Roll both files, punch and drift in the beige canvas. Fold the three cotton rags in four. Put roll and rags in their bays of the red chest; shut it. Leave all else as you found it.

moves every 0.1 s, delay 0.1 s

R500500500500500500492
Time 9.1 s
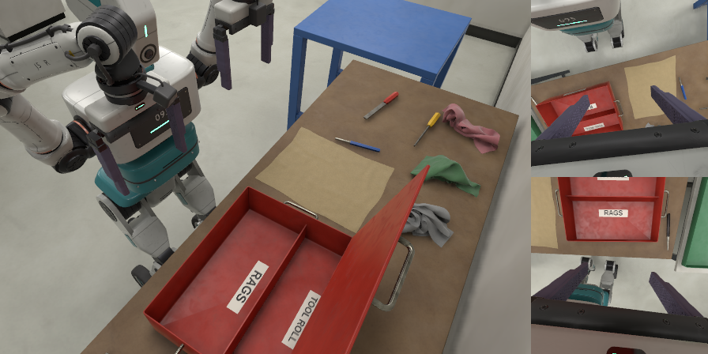C550 R446631365500600500437500423128e379595379 L488624434500600500563500578128e476593499

R496503491 L507500505500497499500
R491508477500498500483e492511477 L517500512499493497500e509503513
R487511468e490517467 L523499516498491495500e513505518
R486512466500498500489e491519468 L525499517498491495500e512505518
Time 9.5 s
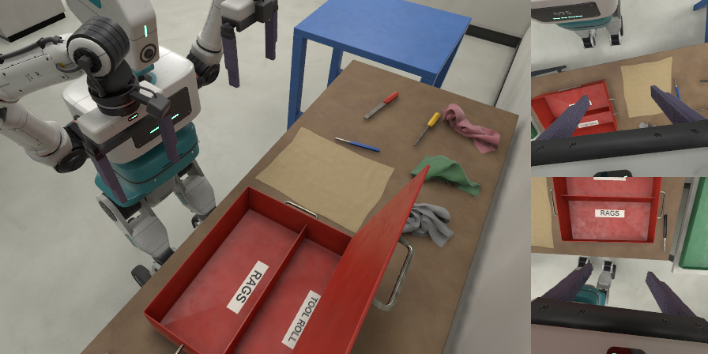C550 R444633359500600500438500421111e378597374 L493624438503600498557500582128e478593502

R486511467500497500500e492519472 L525500518498491495500e510505517
R487511467500498500492e493518476 L525499518498490495500e509505516
R487511467500498500500 L525499517499490495500
R486512467500498501491 L524499517499490495500
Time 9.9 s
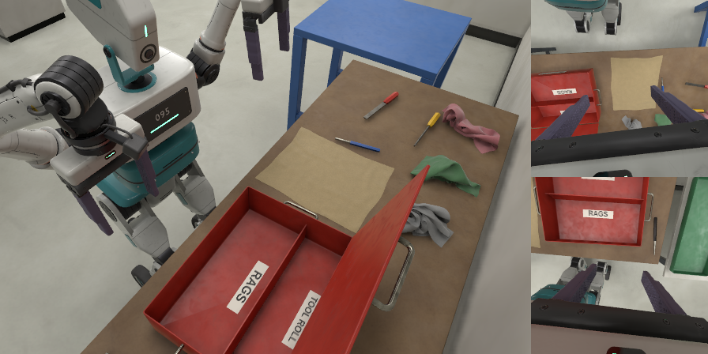C550 R438638344501600501441501420094e373605361 L505624446511599496545499590128e483596510

R486511467499498501500 L524500518498490495500e507506515
R487511467499498500492 L525500518498491495500e507506515
R487511467499498500500 L525499518499491495500e507506513
R487512466500497500491 L524499517499490495500e507506512
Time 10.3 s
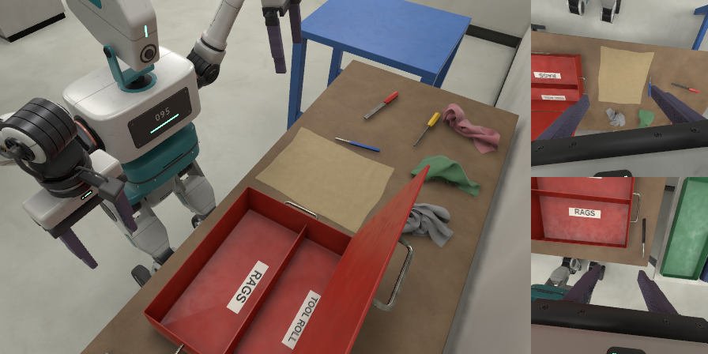C550 R431643329500600500443500418077e371610356 L516624454519598496531498595128e485598516

R487511466 L525499518498490495500
R487511466499498500492 L526499518498490495500
R486511467499498500500 L525499518498490495500
R486512467499498500500e503506494 L524499518499491495500
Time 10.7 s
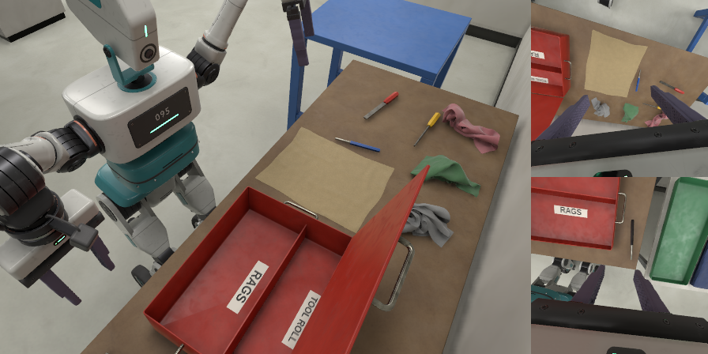C550 R426648316500600500446501416060e370615351 L525623460525597496517499598128e488601521

R490509476 L518499513499493496500
R496503490499499501500 L508500506
hold
hold
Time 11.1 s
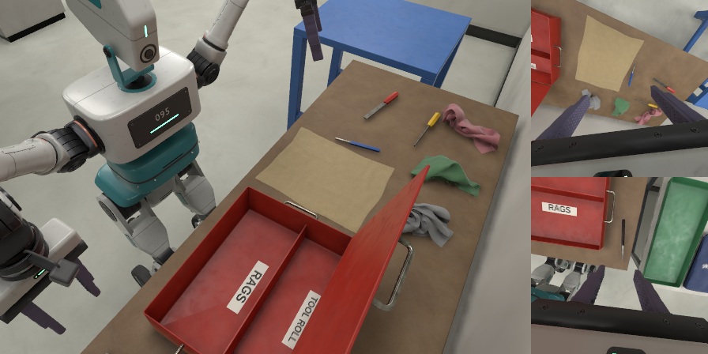C550 R422651306500600500448500414060e371617350 L533623466531595497507500600128e489602524

R502503500500500500496
R507519495500499499500
R511536490500498500493
R512544487500497500500
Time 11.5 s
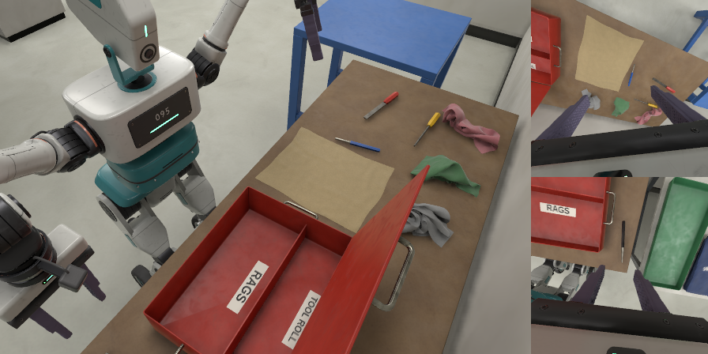C550 R424657304500600500449500414060e371619349 L533623466531595497507500600128e489602524

R513543488500497500495e500514491
R512541491500497499500e501516490
R510540492500497499497e500520488
R508539492500497500500
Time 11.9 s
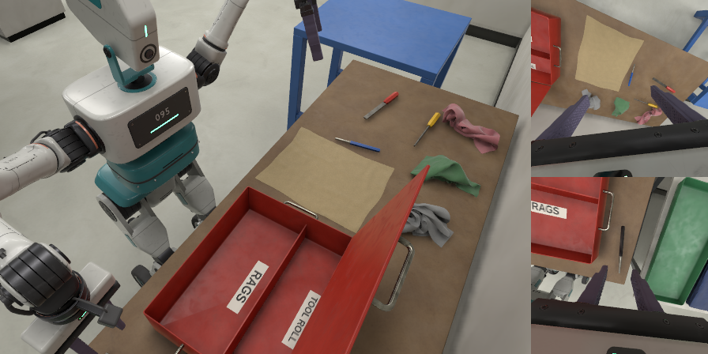C550 R429676300500600500453500412046e371626344 L533623466531595497507500600128e489602524

R507538493500497500496
R506537495499497499500
R505536496500497499500e496519492 L500500500
R503535497500498500500
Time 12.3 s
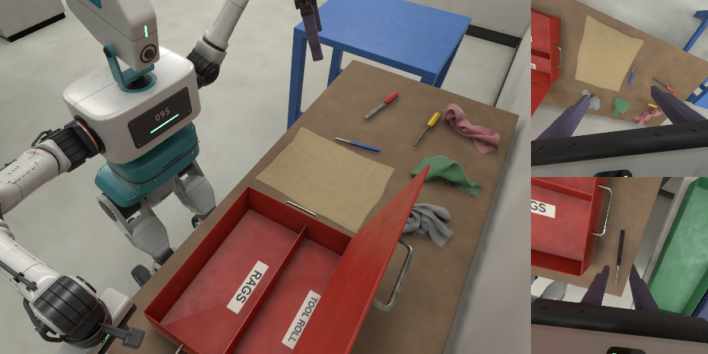C550 R432693297500600500458500409042e371634340 L533623466531595498507500600128e489602524

R502534498
R501532499
R501531499e495518495
R501531499e497517495
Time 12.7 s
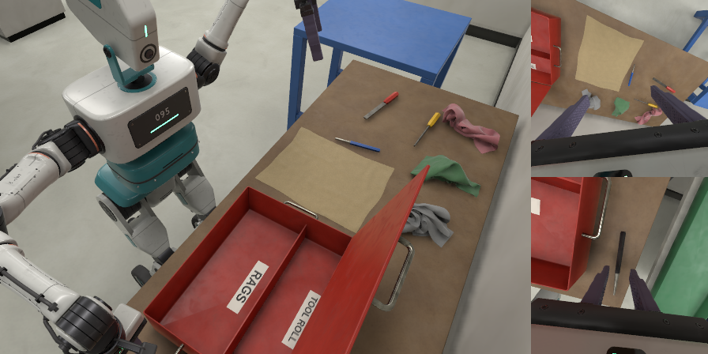C550 R433708296499600500459500409042e370641337 L533623466531595498507500600128e489602524

R500528499e498511497
R500516500
R500505500
hold
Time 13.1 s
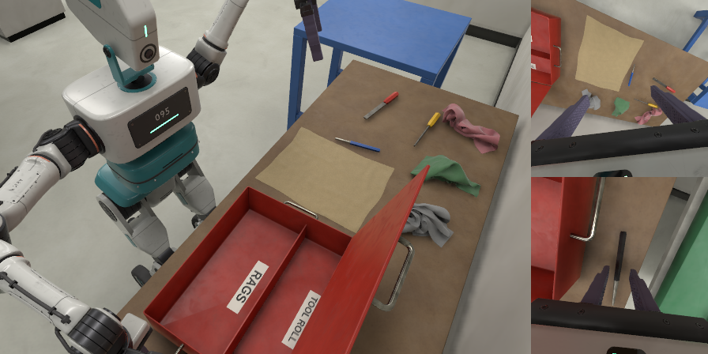C550 R433718296500600500459500409042e370646335 L533623466531595498507500600128e489602524

hold
R500509500
R501518501
R500520501
R500516500
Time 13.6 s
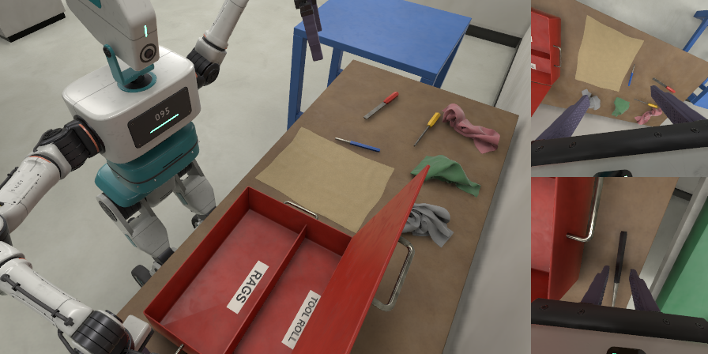C550 R433720296500600500459500409042e370648335 L533623466531595498507500600128e489602524

R500511500
R501506500
hold
R500501500
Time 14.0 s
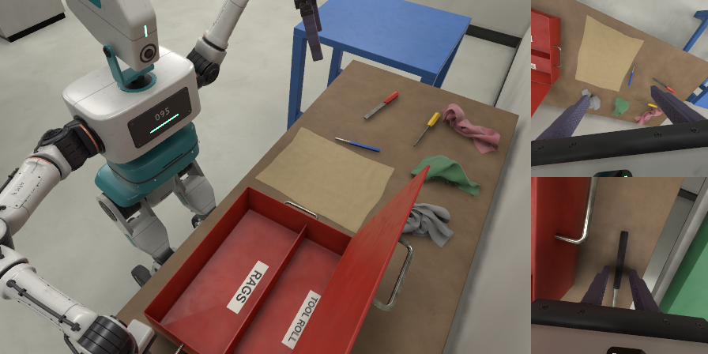C550 R433727296500600500459500409042e370650335 L533623466531595498507500600128e489602524

R500500500500500500488
hold
hold
hold
hold
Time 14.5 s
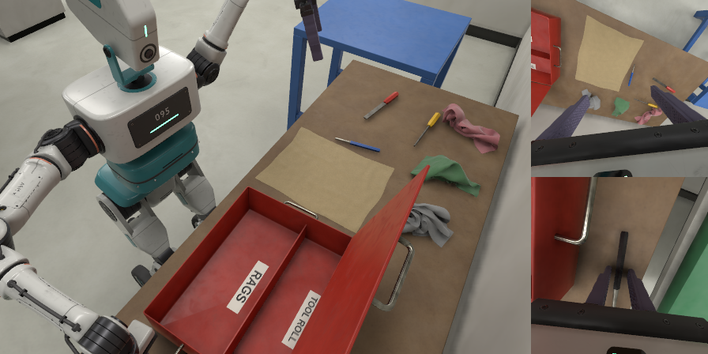C550 R433727296500600500459500409030e370650334 L533623466531595498507500600128e489602524

hold
R500500500500500500470
hold
hold
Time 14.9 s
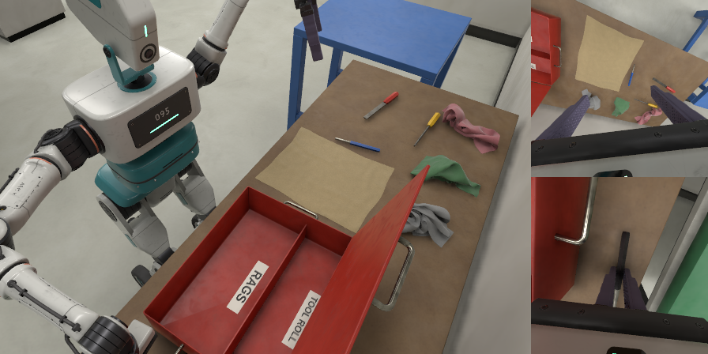C550 R433727296500600500459500409015e370650334 L533623466531595498507500600128e489602524

hold
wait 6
R500485501500498500500
R500469501500496500500
R500457501500496499500e499483504
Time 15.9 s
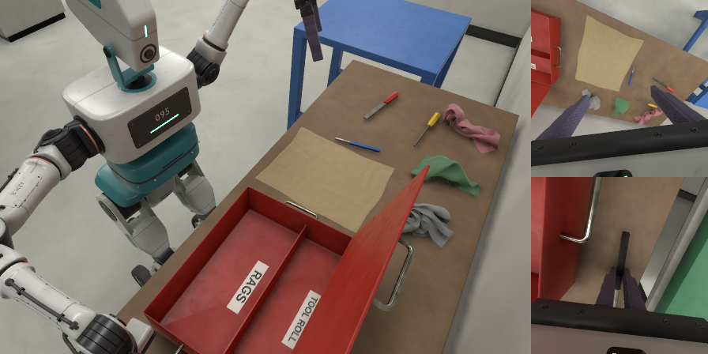C550 R433723296500600500461500408015e370649335 L533623466531595498507500600128e489602524

R500452501500496500500
R500451500500496500500
R500454501500496500500
R500460501500496500500
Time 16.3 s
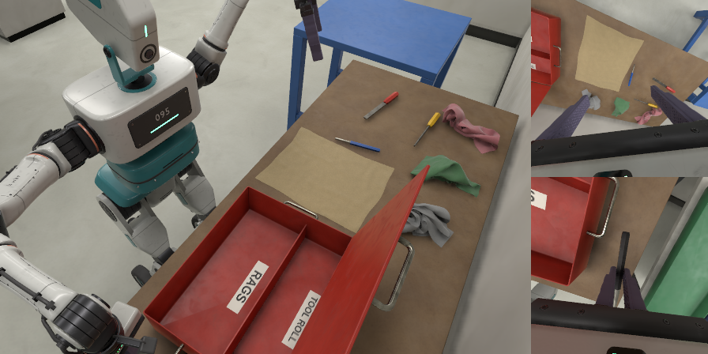C550 R433702296501600500466500406015e370642337 L533623466531595498507500600128e489602524

R500467502500495501500
R501476506500490501500e503489505
R502482512500485500500e498490504
R503484520500483500500e494491504
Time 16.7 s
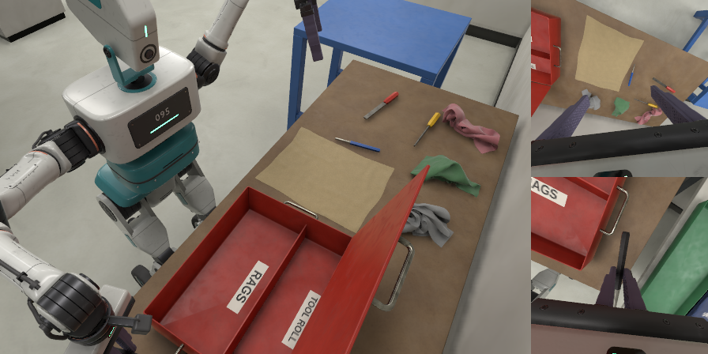C550 R433689298500600500479500402015e372637338 L533623466531595498507500600128e489602524

R505485528500482500500e492494503
R507487536500482500500e492495503
R508488542500483500500e493494503
R509488546501483500500e496494503
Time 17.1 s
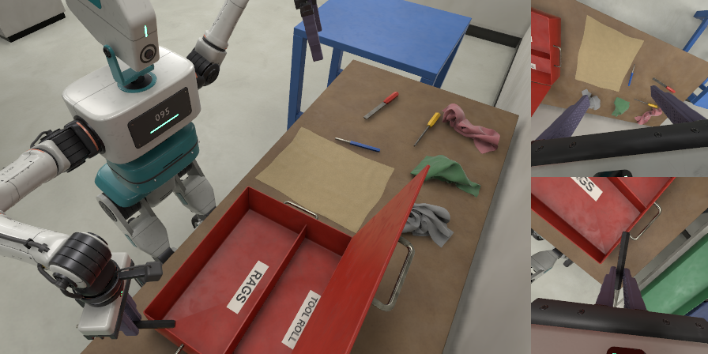C550 R436683312500600499506499400015e369634340 L533623466531595498507500600128e489602524

R510489549501482500500e499493503
R510490551501482500500e502492504
R510490552501483500500e505491504
R511491551501483500500e508491504
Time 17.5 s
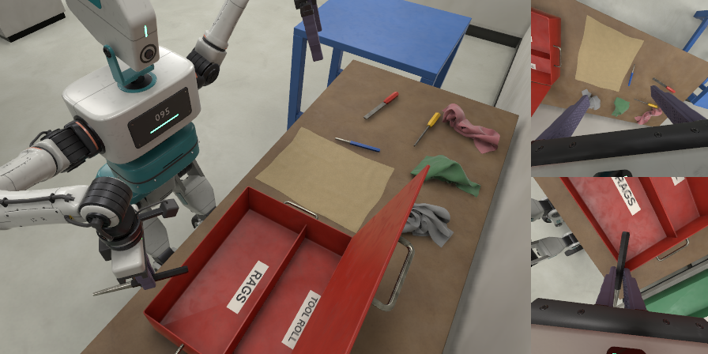C550 R440679334500600499533499405015e368631341 L533623466531595498507500600128e489602524

R510492549501482500500e510490505
R509493545501482500500e511491505
R509493540501482500500e512492505
R507494533501483500500e511493504
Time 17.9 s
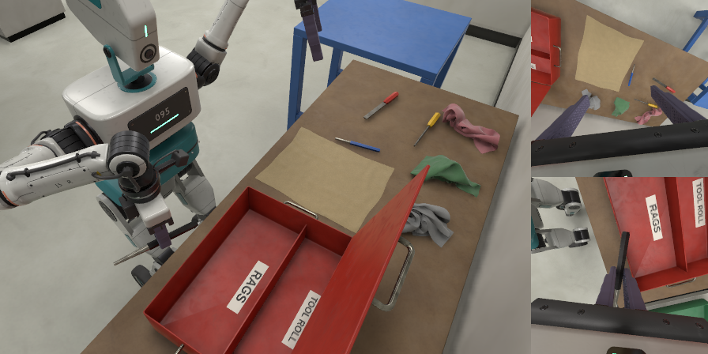C550 R444675354500600499557499418015e372626343 L533623466531595498507500600128e489602524

R505496525501484500500e509495503
R503498513501490500500
R501499504
hold
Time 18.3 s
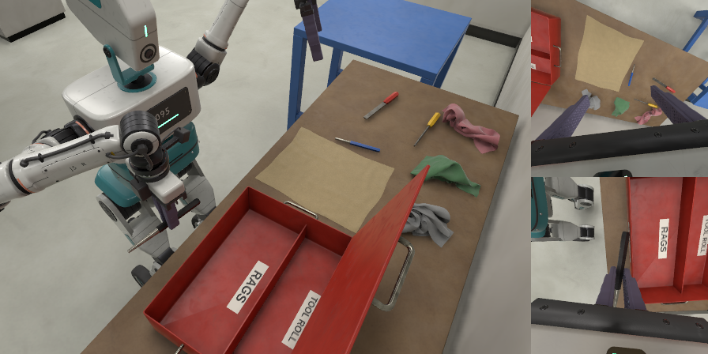C550 R446674363500600500572500430015e376624345 L533623466531595498507500600128e489602524

R500499500
hold
B500500503
B500500509
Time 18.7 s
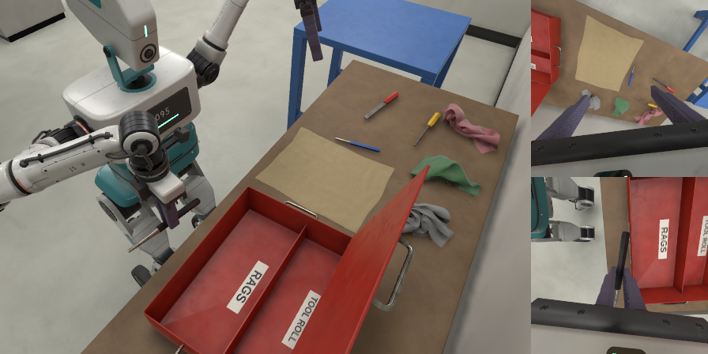C550 R446674363500600500572500430015e376624345 L533623466531595498507500600128e489602524

B500500516
B500500523
L500500501 B500500529
B500500534
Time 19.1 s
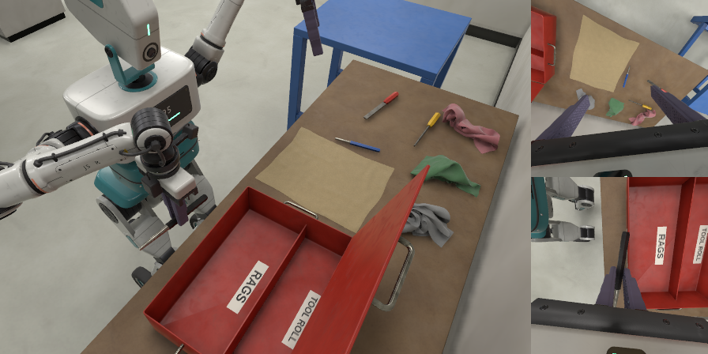C550 R452674366500600500575500434015e381624344 L532623473531595499502500600128e486602528

B500500540
R501499501 B500500546
L500500501 B500500552
B500500556
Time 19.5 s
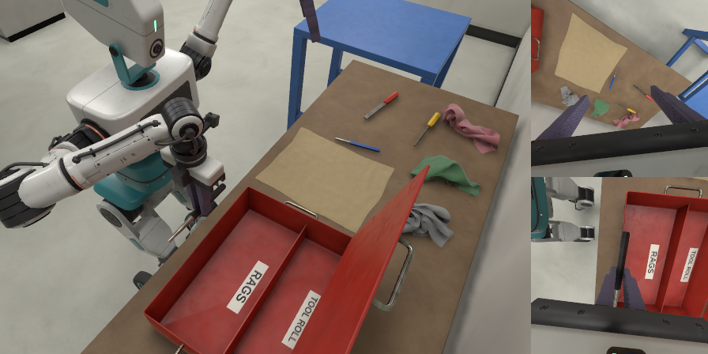C550 R465674374500600500583500445015e396624342 L530623491531595503489500599128e478602539

R500500500 B500500561
R500500500500499499500 B500500565
B500500569
R500499500500500500500 B500500572
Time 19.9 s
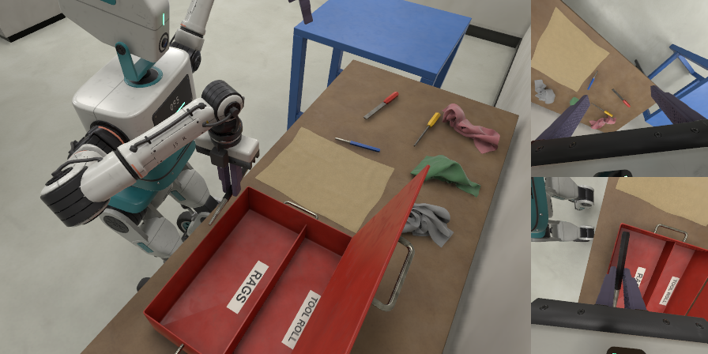C550 R481674388500600500593500463015e419624344 L523623515529595509470500595128e462602552

B500500575
L500500501 B500500578
B500500580
B500500581
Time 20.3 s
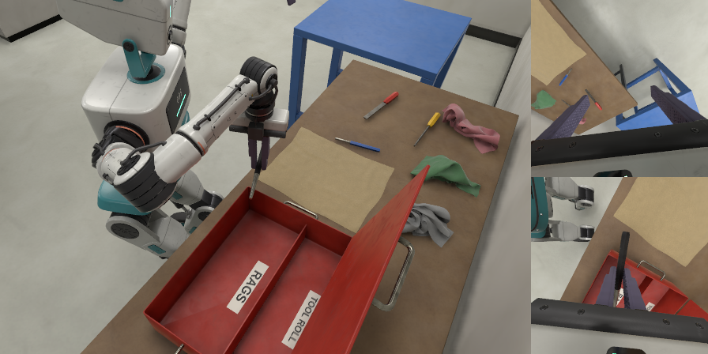C550 R497674409500600500599500485015e447624351 L508623543526595516448500585128e441602564

B500500582
B500500583
B500500583
B500500582
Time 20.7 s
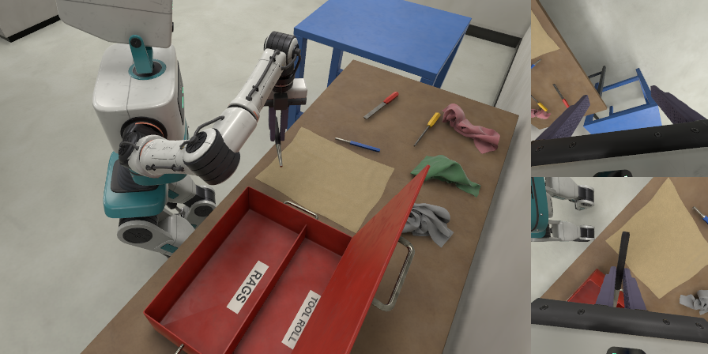C550 R508674436500600500599500511015e474624367 L484623568522595522428500570128e415602571

B500500581
B500500579
B500500577
B500500575
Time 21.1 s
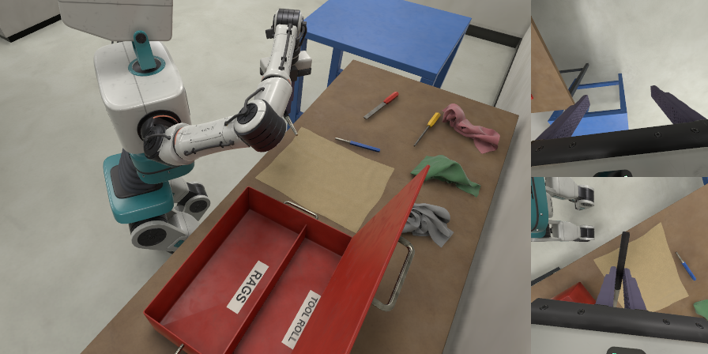C550 R512674463500600500594500535015e496624389 L456623585516595527413500550128e388602571

B500500572
B500500568
B500500564
B500500560
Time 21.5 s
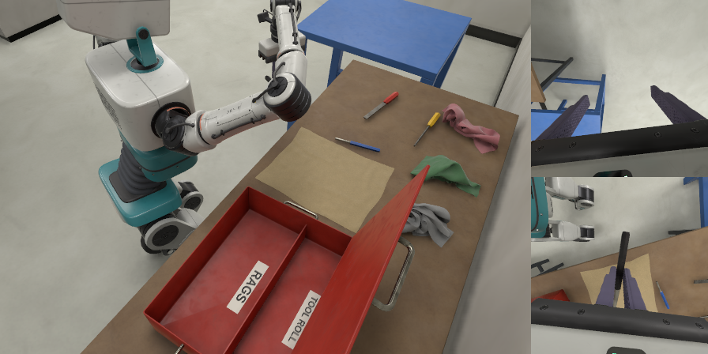C550 R510674488500600500584500555015e511624412 L429623595509595529404500529128e364602566

B500500555
B500500550
L501500499 B500500544
B500500539
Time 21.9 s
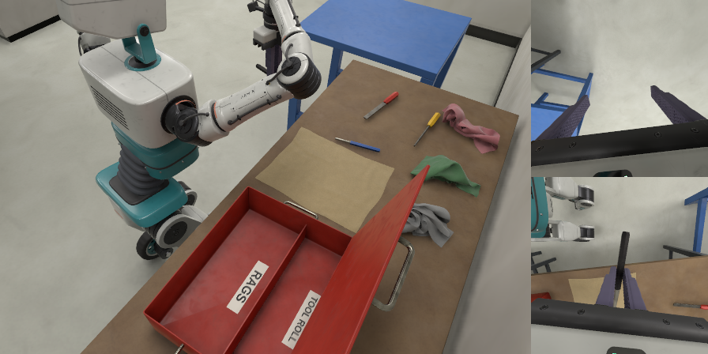C550 R505674506500600500573500568015e519624432 L407623597504595530401500513128e347602558

B500500533
B500500527
R500499499 B500500521
B500500514
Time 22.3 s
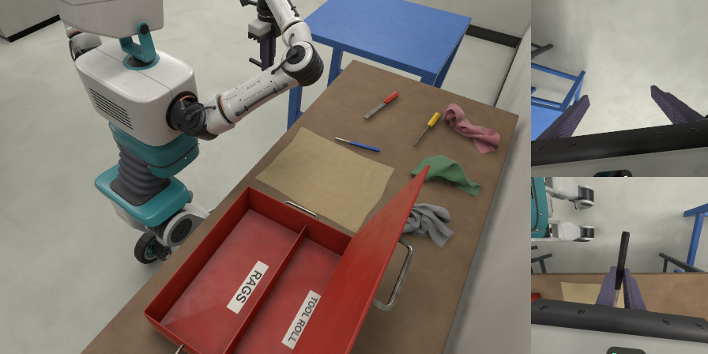C550 R500674515500600500567500575015e522624444 L394623597501595531400500504128e338602552

R500500499 L501500500 B500500507
B503500502
B512500500
B525500500
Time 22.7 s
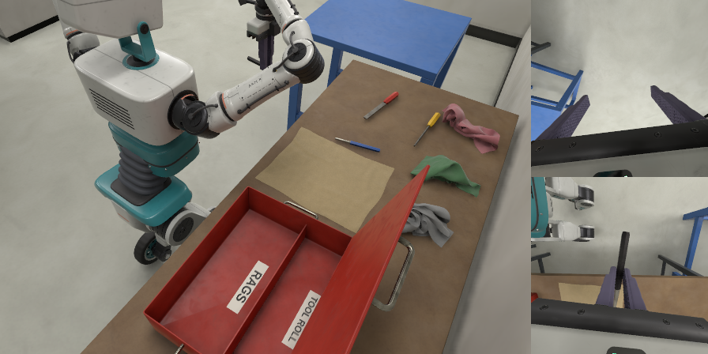C550 R500674517500600500565500576015e522624448 L392623598501595531400500502128e336602550

B538500501
B549500501
R501500501 B556500501
B560500501
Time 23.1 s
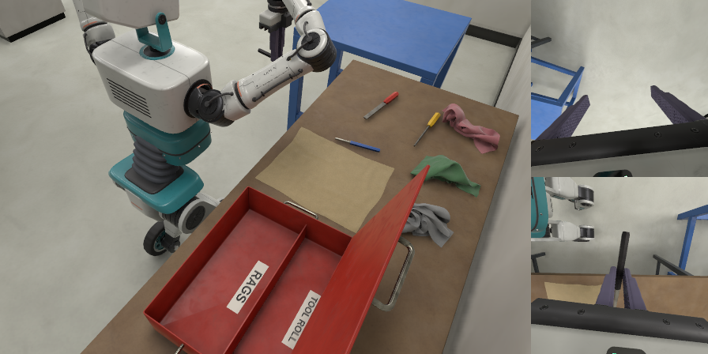C550 R509674530500600500565500576015e532624460 L401623610501595531400500501128e345602563

B560500501
B556500501
B549500501
B539500500
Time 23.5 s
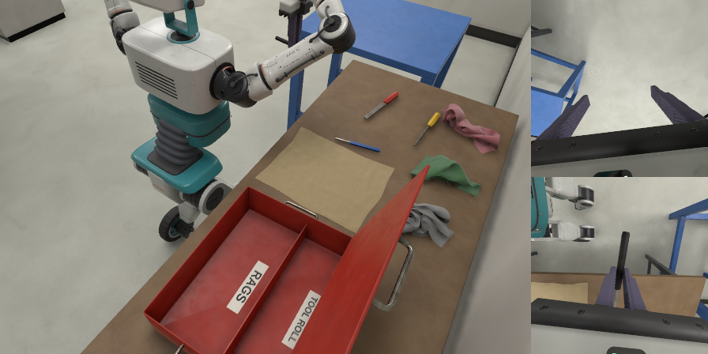C550 R524674552500600500565500576015e547624482 L416624632500595531400500501128e360602584

B527500500
B513500500
B503500498
B500500494
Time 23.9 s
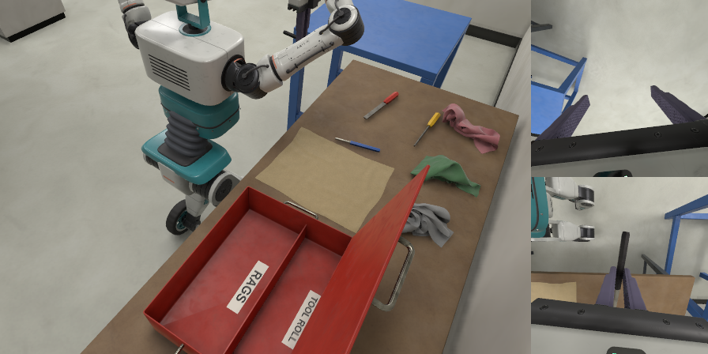C550 R532674563500600500565500576015e555624493 L424624642500595530400500501128e368602594

B502500487
B505500480
B506500473
L501500500 B507500467
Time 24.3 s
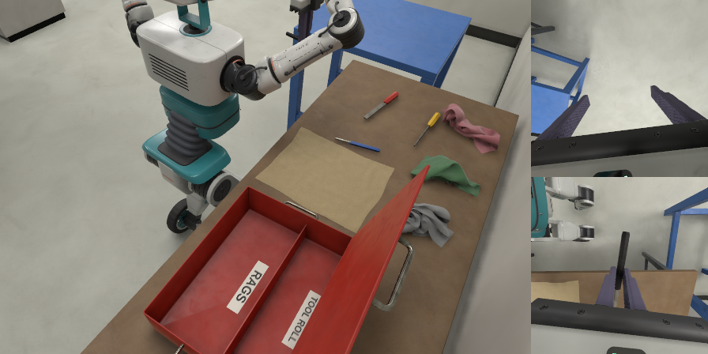C550 R535674558500600500568500573015e554624489 L431623643502595531400500506128e371602597

R500499499 B509500461
B510500455
B511499449
R500499499 B512499444
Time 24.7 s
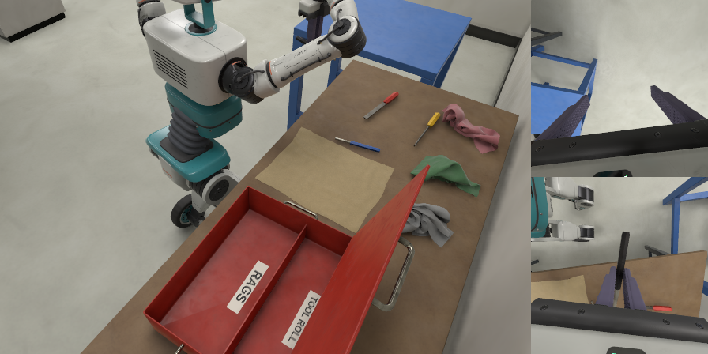C550 R542674548500600500577500564015e553624477 L450623645506595530402500519128e385602607

L501499499 B512499440
B513499435
B514499431
R500500500500501500500 B515499428
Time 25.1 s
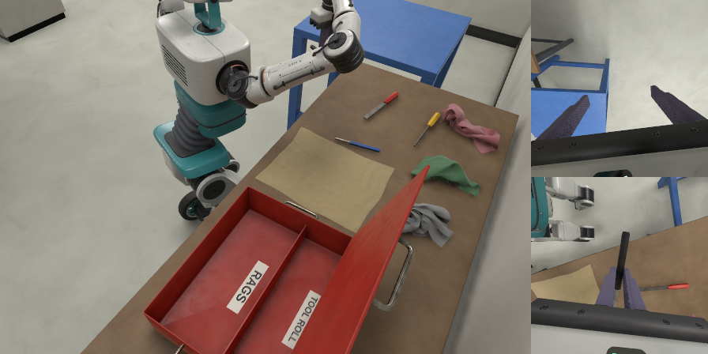C550 R551674530500600500588500548015e549624459 L480623643511595528407500537128e408602618

B515499425
B516499422
R500499499 B516499420
B517499419
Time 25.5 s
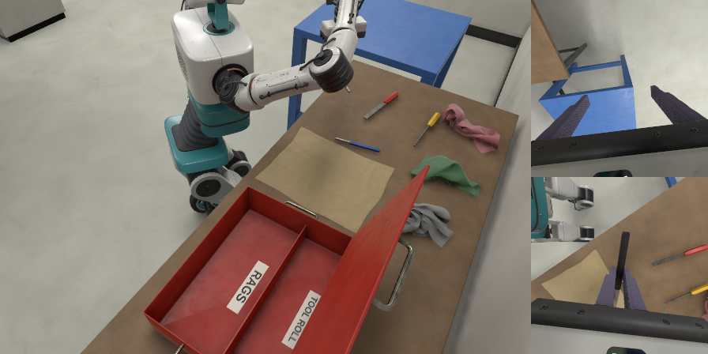C550 R557674507500600501597500525015e538624439 L515623634518595525418500558128e438602626

B517499418
B517499418
B517499418
B517499418
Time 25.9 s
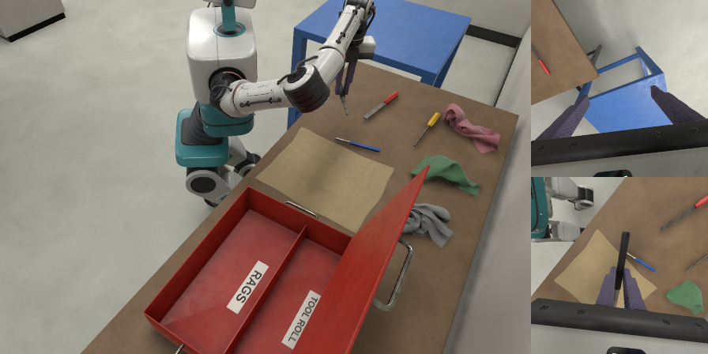C550 R558674481500600501600500499015e522624420 L549623615523595520436500577128e472602626

B516498419
B516498421
B516499424
B515500427
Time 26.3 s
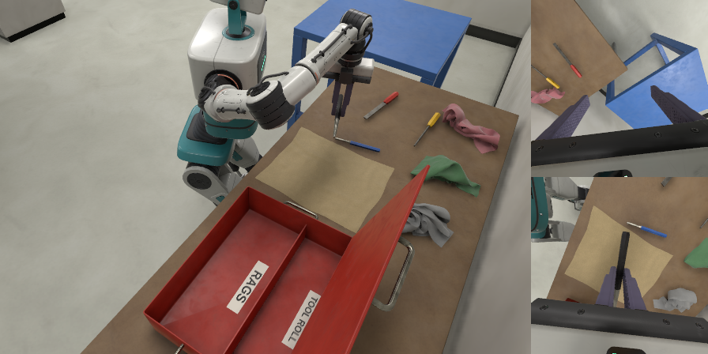C550 R552674456500600501597500475015e502624406 L576623588528595513457500590128e505602618

B514499430
B514499434
B513499438
B512499443
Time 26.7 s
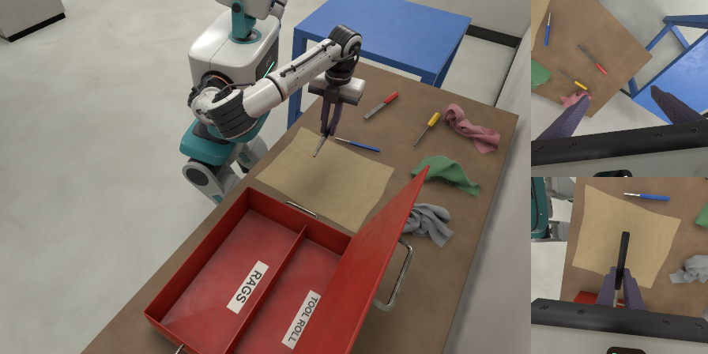C550 R542674436500600500589500455015e482624398 L593623560530595507477500597128e531602605

R500499501 B511500448
B509500453
L500500501 B508500459
B507500465
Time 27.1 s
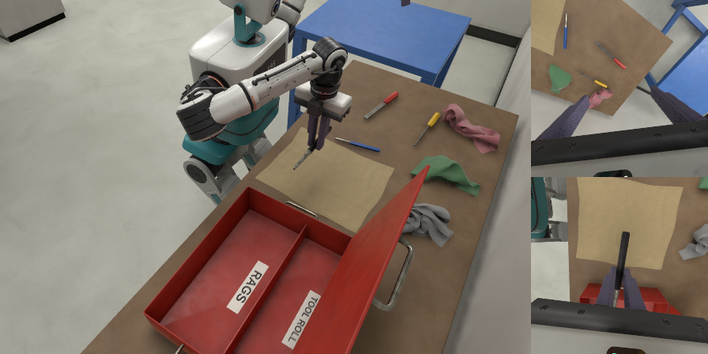C550 R532674424500600500581500441015e466624395 L602623538531595502492500600128e548602591

L500500501 B506500471
B505500477
B504500484
R501499501 L500500501 B502500491
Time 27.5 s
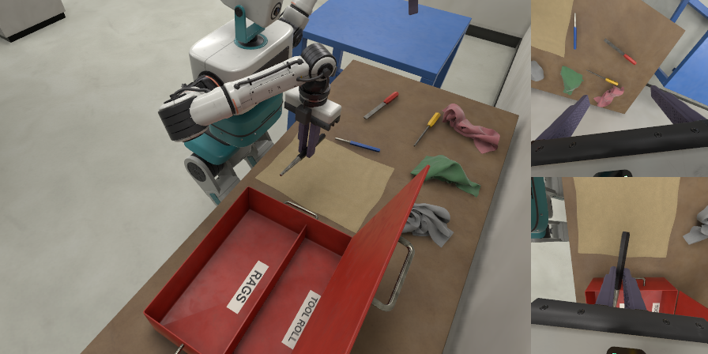C550 R526674418500600500576500435015e457624395 L606623526531595500501500600128e557602582

hold
hold
R500500500500499500500
hold
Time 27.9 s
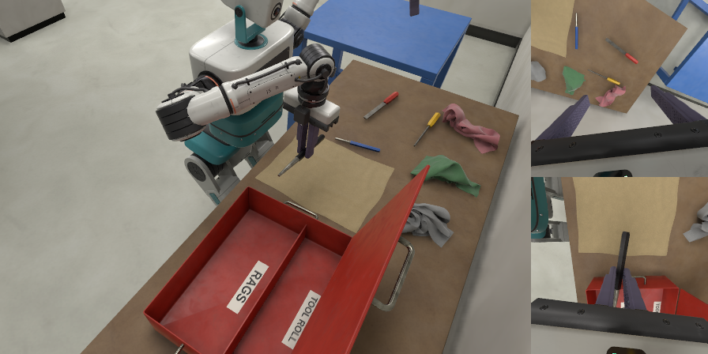C550 R526674418500600500575500434015e456624395 L606623525531595499502500600128e559602581

hold
hold
R510507504500499500500
R521515509500498500500
R528520512
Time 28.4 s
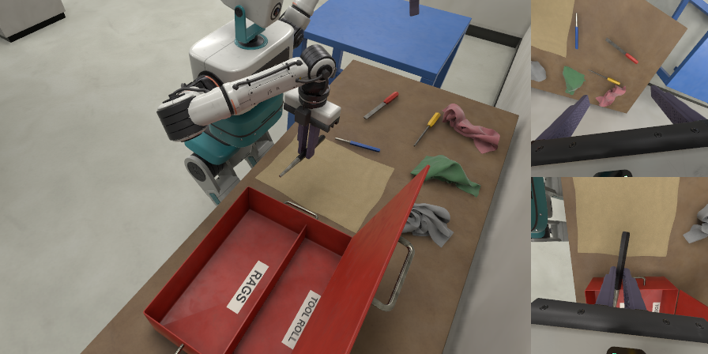C550 R527675418500600500576500435015e458624395 L606623525531595499502500600128e559602581

R531521513500498500500
R534522513e532502508
R537524514500498499500e534503511
R538526515e535507512
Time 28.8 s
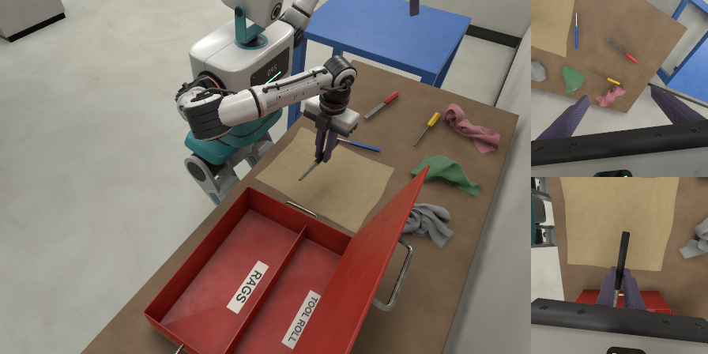C550 R541685424499600500578501437015e471626398 L606623525531595499502500600128e559602581

R537527515500498499500e535510512
R536526515500498499500e534511513
R533526514500498499500e531511514
R529526512500498499500
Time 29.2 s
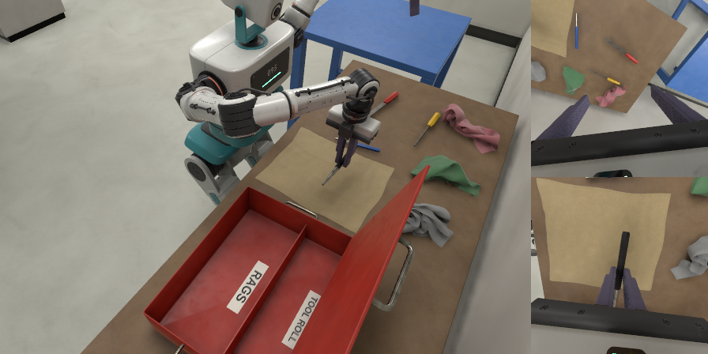C550 R557697430499600500580501440015e488630403 L606623525531595499502500600128e559602581

R525525510499498499500
R519523508500498499500
R513521505500498499500
R507520503
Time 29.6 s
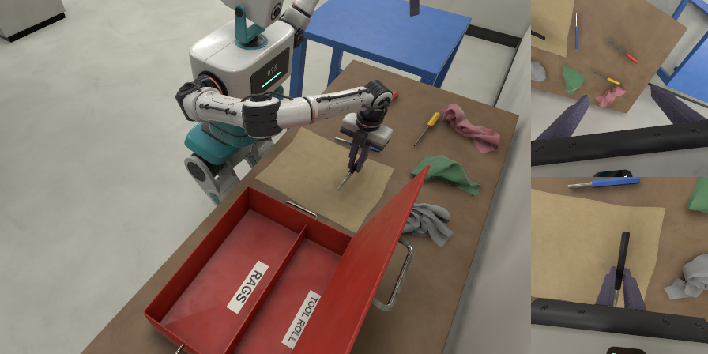C550 R568708435499600500582501442015e498636409 L606623525531595499502500600128e559602581

R503519502
R502519502
R502519502e504506501
R501518501e503505501
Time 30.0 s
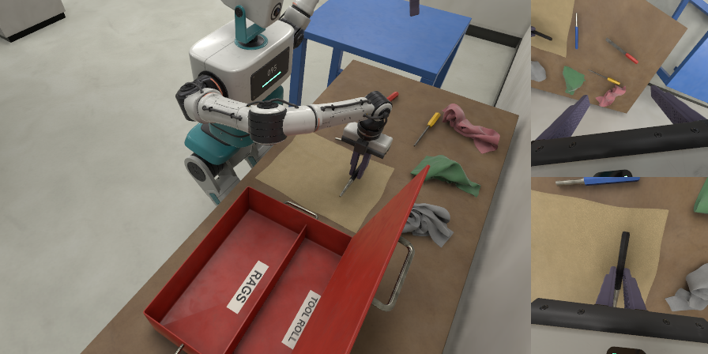C550 R571717436500600500582500443015e501641409 L606623525531595499502500600128e559602581

R500516501
R501513501
R501510500
R500505500
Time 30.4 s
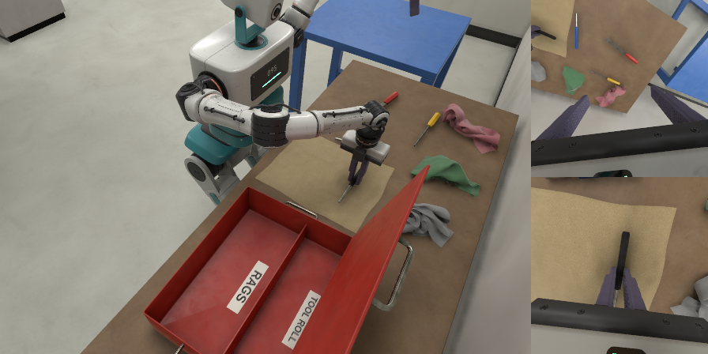C550 R571724436500600500582500443015e502643409 L606623525531595499502500600128e559602581

R500501500
hold
hold
R500500500
R500501500500500500510
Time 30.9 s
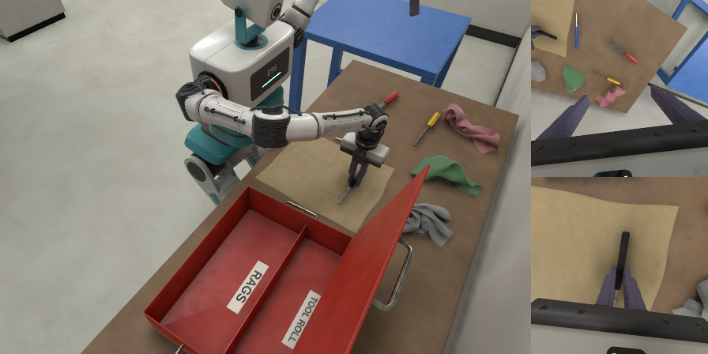C550 R571726436500600500582500443015e503644409 L606623525531595499502500600128e559602581

R500501500500500500509
hold
hold
hold
